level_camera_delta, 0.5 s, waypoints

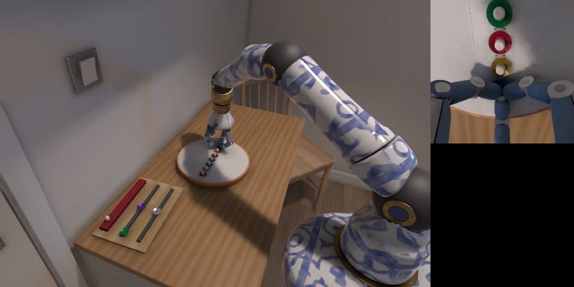R 32 592 823, 0 100 0, -62 0 78, 5, tips 0 -11 131, 9 5 131, -9 5 131. Base. Camera 626, 2 58 82, 100 -3 0

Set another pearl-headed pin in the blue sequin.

R501505500500500500495t500505496i494497496m506495496 B500500500
